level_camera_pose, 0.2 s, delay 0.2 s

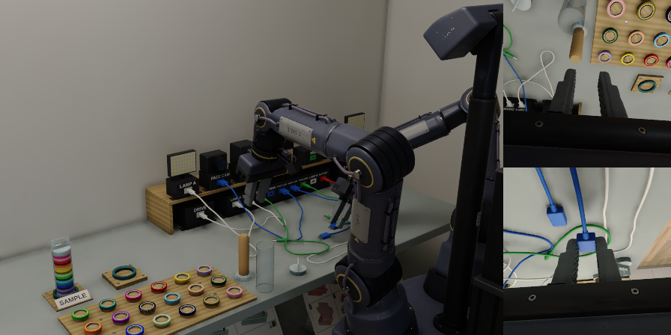R 244 732 1600, -47 82 -33, 58 0 -82, 19. L 10 546 1322, -18 95 25, -80 0 -61, 25. Base. Camera 1593, 0 34 94, 100 0 0
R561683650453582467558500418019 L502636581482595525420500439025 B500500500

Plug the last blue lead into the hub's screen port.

R559656651447582478537500407000 L502636580482595525420500439025
